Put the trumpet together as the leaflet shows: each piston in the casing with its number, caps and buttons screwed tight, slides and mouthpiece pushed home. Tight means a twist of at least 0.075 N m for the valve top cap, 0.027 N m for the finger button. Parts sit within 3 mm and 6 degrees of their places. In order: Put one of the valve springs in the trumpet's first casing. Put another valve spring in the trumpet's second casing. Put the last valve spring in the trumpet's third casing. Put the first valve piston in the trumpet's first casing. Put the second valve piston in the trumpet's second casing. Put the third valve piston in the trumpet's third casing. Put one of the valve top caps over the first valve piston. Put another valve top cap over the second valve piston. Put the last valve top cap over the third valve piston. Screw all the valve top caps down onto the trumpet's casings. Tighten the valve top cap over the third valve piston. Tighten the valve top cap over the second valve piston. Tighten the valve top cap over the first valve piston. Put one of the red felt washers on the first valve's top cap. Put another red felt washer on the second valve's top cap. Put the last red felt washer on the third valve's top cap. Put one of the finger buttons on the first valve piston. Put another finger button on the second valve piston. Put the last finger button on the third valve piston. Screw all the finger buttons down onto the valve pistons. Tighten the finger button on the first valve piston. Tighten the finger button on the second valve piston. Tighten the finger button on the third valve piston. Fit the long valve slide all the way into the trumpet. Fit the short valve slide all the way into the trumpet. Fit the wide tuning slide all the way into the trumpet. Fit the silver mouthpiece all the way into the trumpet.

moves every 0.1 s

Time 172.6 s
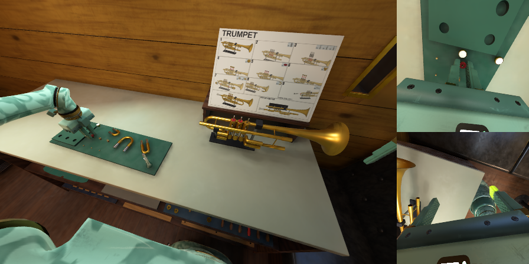C548 R607574273500600500526500403110e637540210 L375628354501600501531499595014e378548285 E515548

L500499499
L500498499500500500495
L501491500
L505484499
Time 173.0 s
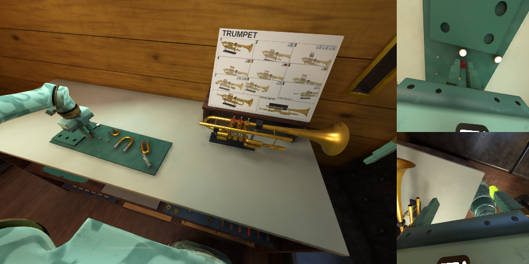C548 R607574273500600500526500403110e637540210 L376626354501600501531498595014e378547284 E515548

L521482498
L539483496
L552483495499500500500
L559483494
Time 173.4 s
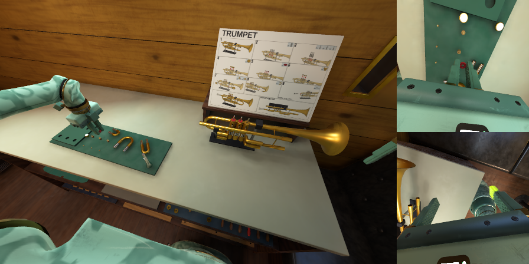C548 R607574273500600500526500403110e637540210 L393618352500600501531499595014e376545282 E515548

L563483494499499499500e506493510
L563483494
L563483494
L563484494
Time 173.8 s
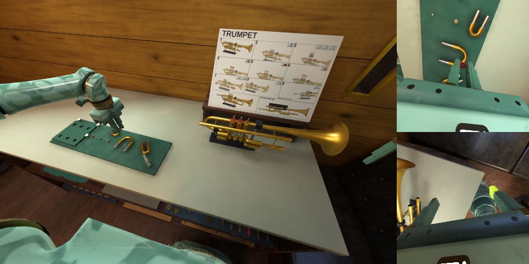C548 R607575273500600500526500403110e637540210 L420611349501600501530499595014e380542287 E515548

L562483495
L562483494
L562483494500499500500
L561483494
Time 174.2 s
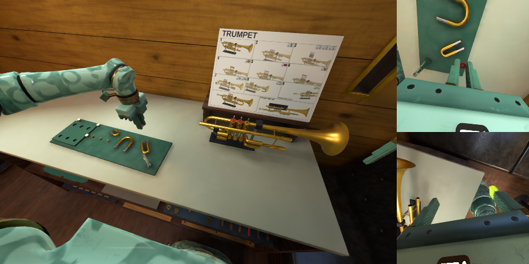C548 R607575273500600500526500403110e637540210 L447604346500600501529499596014e389541298 E515548

L562483494
L562483494
L562483494
L561483495
